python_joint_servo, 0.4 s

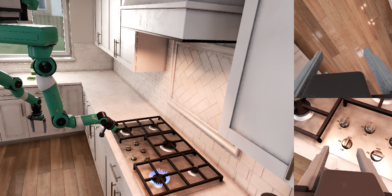R joints 59 3 86 19 -52 -21, 277 -535 1075, 54 -39 -75, -67 -73 -10, 54. L joints -14 45 5 0 -50 13, 383 107 982, 0 0 -100, 0 -100 0, 80. Torso joints 600. Base. Camera -990 -744 1842, 93 3 -35, 6 -100 7
right.servo_j([1.024, 0.049, 1.509, 0.332, -0.904, -0.359])
right.gripper.move(0.054)
left.servo_j([-0.237, 0.779, 0.086, 0.002, -0.864, 0.235])
left.gripper.move(0.080)
torso.move(0.600)
base.move(0.000, 0.000, 0.000)

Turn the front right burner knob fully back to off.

right.servo_j([1.242, 0.205, 1.350, 0.394, -0.900, -0.613])
left.servo_j([-0.237, 0.780, 0.083, 0.000, -0.863, 0.237])
